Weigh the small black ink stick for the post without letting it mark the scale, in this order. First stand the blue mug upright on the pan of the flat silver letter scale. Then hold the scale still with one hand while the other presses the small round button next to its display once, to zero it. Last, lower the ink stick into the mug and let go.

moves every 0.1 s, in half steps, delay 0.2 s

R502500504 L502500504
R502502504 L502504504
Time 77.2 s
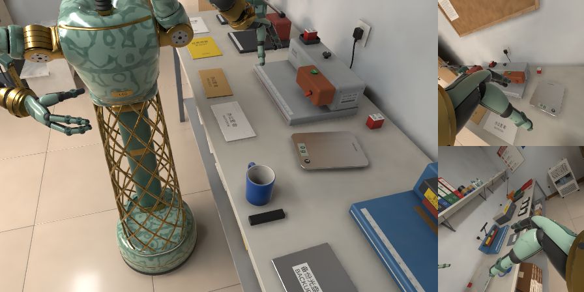C543 R430608388594507534533518407081t513490603i518589604m503590605e338586423 L535605442537591479450500413081t513510603i518411604m503411605e460552459

R502510504e503508497 L502512504e503512497
R502520504e504518498 L501522502e501522497
R502528504e504528498 L501530502e501532497
R501538502e503536497 L502538504e503538497
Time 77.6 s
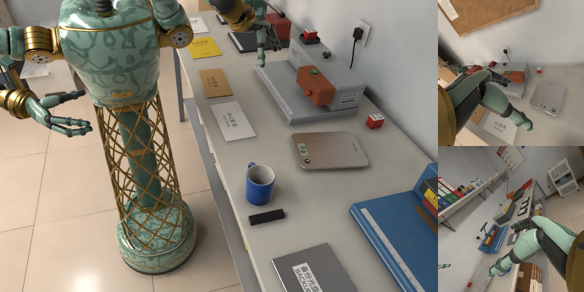C543 R430610388594506534533518407081t513490603i518589604m503590605e338587423 L535607442537591479450501413081t513510603i518411604m503411605e460553459

R501546502e502544495 L502548504e502542495
R502550504e502548495 L502552504e503544492
R500548504e502546495 L501548502e501544493
R500544504e503542497 L501542502e500542496
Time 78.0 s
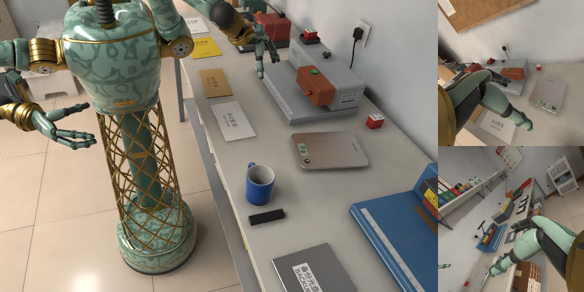C543 R430621388594506534533518407081t513490603i518589604m503590605e338599422 L535618442537591480450501413081t513510603i518411604m503411605e461563458

R502540504e503538497 L500542504e501542497
R502540504e503538497 L500542504e503542497
R502538504e503536497 L502538504e503540497
R502536504e504534498 L502536504e503540497
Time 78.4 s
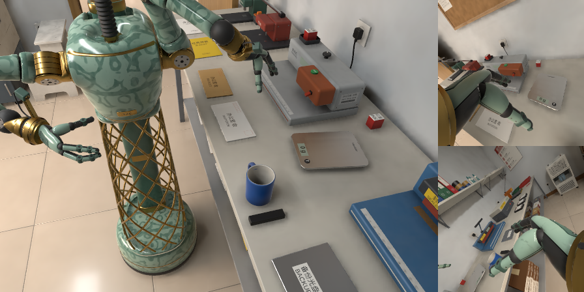C543 R430629388594506534533518407081t513490603i518589604m503590605e337606422 L534626442537591479450501413081t513510603i518411604m503411605e460570458

R501538502e503536497 L501540502e503540497
R501538502e503538497 L501540502e503540497
R502540504e503538497 L501540502e503540497
R502538504e504536498 L502538504e503540497
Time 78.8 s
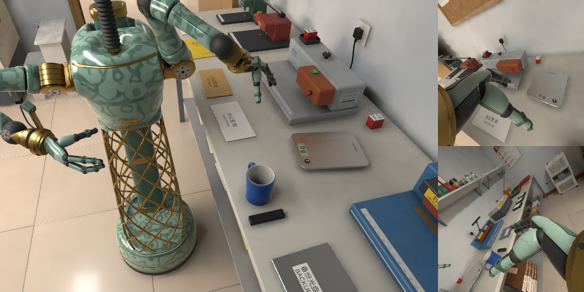C543 R430639388594506534533518407081t513490603i518589604m503590605e337617422 L534636442537591480450501413081t513510603i518411604m503411605e460581458

R502538504e504536498 L502540504e503540497
R501538502e503538497 L502540504e503540497
R501538502e503538497 L501540502e503540497
R502540504e503538497 L501540502e503540497
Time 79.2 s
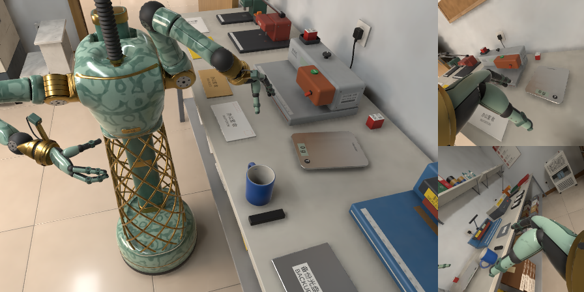C543 R430648388594506534533518407081t513490603i518589604m503590605e338626422 L535645442537591479450501413081t513510603i518411604m503411605e460590458

R502540504e503538497 L501540502e503540497
R499538503e502538499 L502540504e503540497
R499538503e502536499 L502540504e501540497
R502536504e504534498 L501538502e501540497
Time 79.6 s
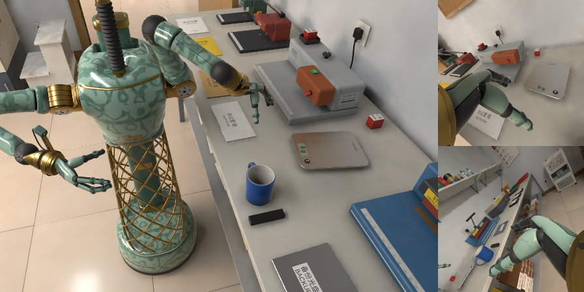C543 R430656388594506534533518407081t513490603i518589604m503590605e338632422 L535653442537591479450501413081t513510603i518411604m503411605e460597458

R502530504e504530500 L501530502e500540500
R501520502e504522500 L502520504e501532502
R501510502e504510498 L502512504e502516499
hold
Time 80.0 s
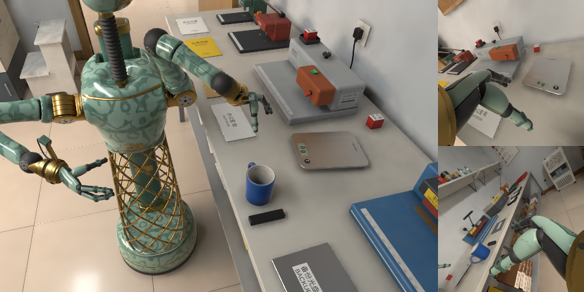C543 R430663388594506534533518407081t513490603i518589604m503590605e338641423 L535660442537591480450501413081t513510603i518411604m503411605e460607459

hold
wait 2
Lt506497501i500497499m500499500
Lt531478501i501492497m500492499
Lt549452489i503479488m500481496
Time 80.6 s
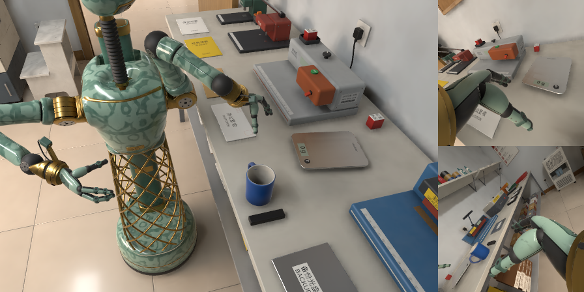C543 R430664388594506534533518407081t513490603i518589604m503590605e338642423 L535661442537591479450501413081t513510603i518411604m503411605e460607459

Lt542430472i504474481m500470487
Lt509425460i504477481m500471483
Lt487445468m500484489
Lt485472483i501495495m500491492
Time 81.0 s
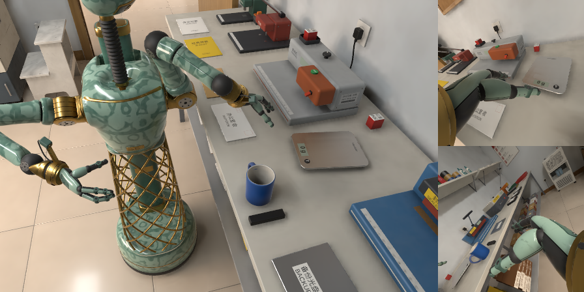C543 R430664388594506534533518407081t513490603i518589604m503590605e338642423 L535661442537591479450501413056t566456588i521389591m503386598e460607459

Lt494491493i500500499m500497497
Lt497499501i499516509m501507505
Lt501502502i498536510m501530513
Lt499502503i498543502m501547508
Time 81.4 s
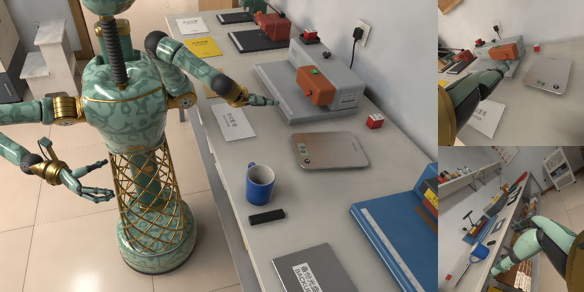C543 R430664388594506534533518407081t513490603i518589604m503590605e338642423 L535661442537591479450501413025t553416564i522383586m503373588e460607459

Lt501502502i498532494m500544498
Lt503502500m500526494
Lt502502500i500506497
Li500502499m500504498
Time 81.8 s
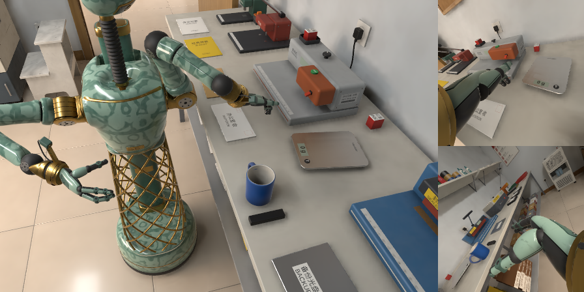C543 R430664388594506534533518407081t513490603i518589604m503590605e338642423 L535661442537591479450501413000t552418567i520429590m504423596e460607459

hold
L506502504500502500500
L518506505504506498500
L536514508508514499500
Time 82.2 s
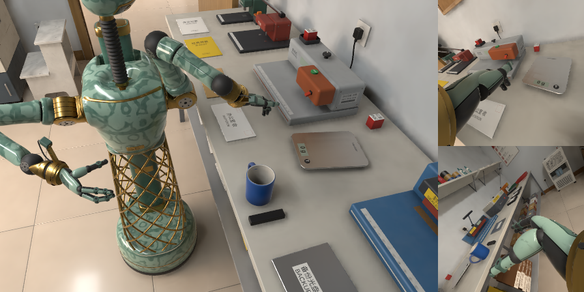C543 R430664388594506534533518407081t513490603i518589604m503590605e338642423 L535661442537591479450501413000t554420567i519432588m504429593e461607459

L556522512512522497500
L575530515517528495500
L586534517521534493500
L591536519521536493500
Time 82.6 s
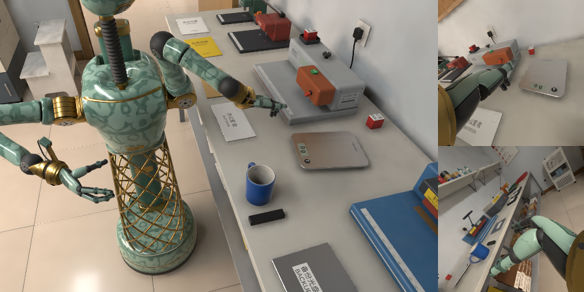C543 R430664388594506534533518407081t513490603i518589604m503590605e338642423 L544664444536592482439508421000t554420567i519432588m504430593e469607456

L591534519521536493500
L591534517521536493500
L589534518521534493500
L587532518520534491500
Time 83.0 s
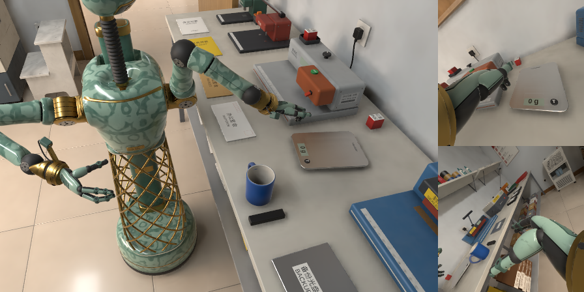C543 R430664388594507534533518407081t513490603i518589604m503590605e338642423 L564672447535593487421522442000t554420567i519432588m504430593e485612449

L584530517518534492500
L583530516518534492500
L584530517520534491500e571576482
L584530517519532494500e572576499
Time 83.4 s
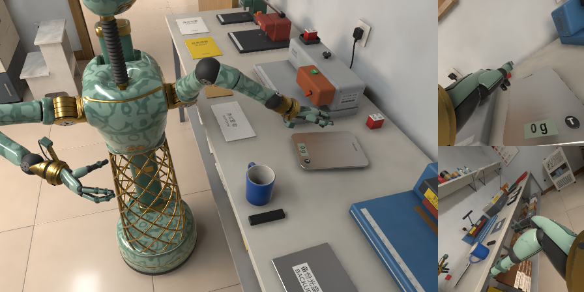C543 R430664388594507534533518407081t513490603i518589604m503590605e338642423 L584680451536593492411532469000t554420567i519432588m504430593e501624444

L581530515517530495500e570570519
L578528513515526494500e565560539
L573526511512522493500
L562520507507514495500
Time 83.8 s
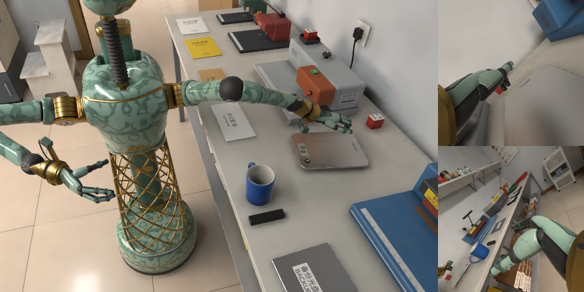C543 R431664388594507534533518407081t513490603i518589604m503590605e338642423 L602687454538592497408538495000t554420567i519432588m504430593e516638449

L548512505503506497500
R496500502 L535504504
L521502502
L509502500
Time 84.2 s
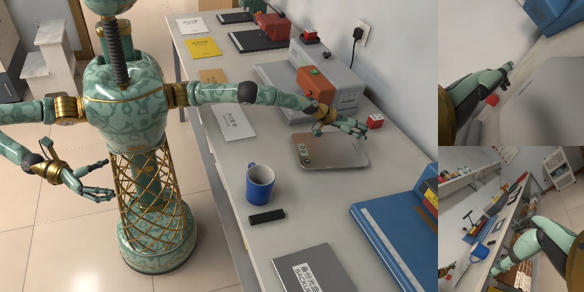C543 R431664389594507534533518407081t513490603i518589604m503590605e338642423 L615692456539592498408539505000t554420567i519432588m504430593e524648458

hold
hold
hold
hold
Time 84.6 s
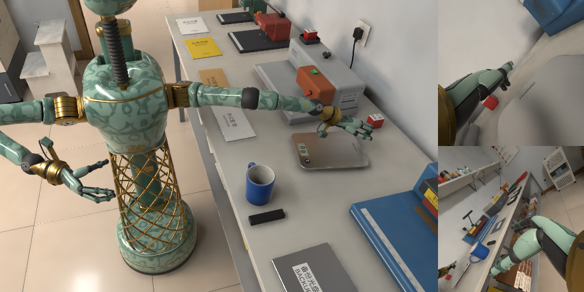C543 R431664388594507534533518407081t513490603i518589604m503590605e338642423 L618692456540592498409540505000t554420567i519432588m504430593e525651459

L497508503499500498500
L499516503
L499526503
L497534503
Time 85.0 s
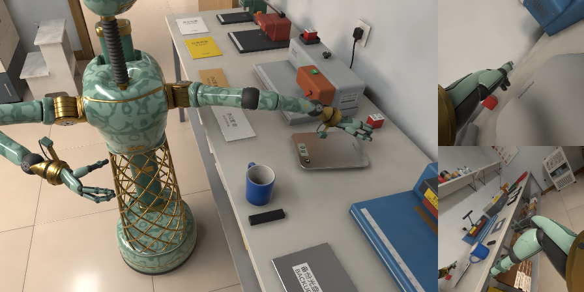C543 R431664388594507534533518407081t513490603i518589604m503590605e338642423 L618694456541591498409541505000t554420567i519432588m504430593e526652459

L490526502499500498500
L480514500
L467508499500498500500
L457504502501496502500e479476457
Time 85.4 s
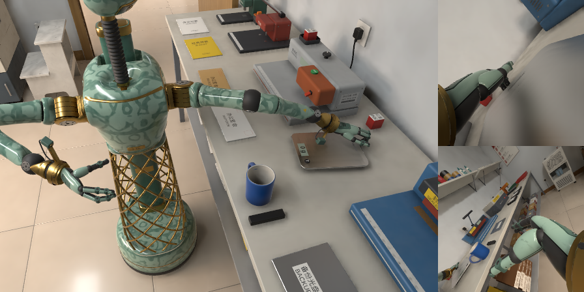C543 R431664388594507534533518407081t513490603i518589604m503590605e338642423 L617700456541591497409542505000t554420567i519432588m504430593e526653460

L452498501501492502500
L445496500500490500500
L441496500500490500500i500505499
L441498500500490500500
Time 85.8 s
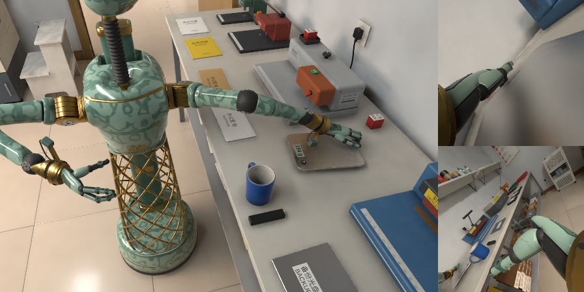C543 R431664388594507534533518407081t513490603i518589604m503590605e338642423 L608700456541591500409541500000t554420567i519429589m504430593e519649448

L444500501500490500500i500505499
L445500500500490500500
L445500500500490500500i500504499
L445498500500490500500i500504499
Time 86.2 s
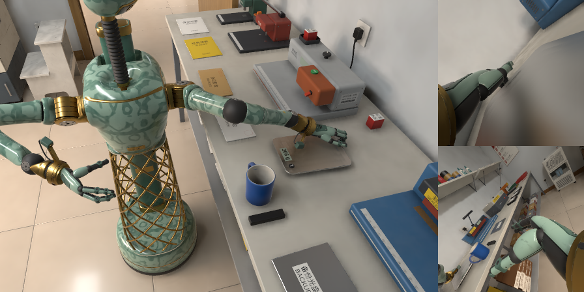C543 R431664388594507534533518407081t513490603i518589604m503590605e338642423 L596700456541591503409541493000t554420567i519432588m504430593e510648437

L445498500500490500500
L445500500501490502500
L445500500501490502500
L448500501500490500500
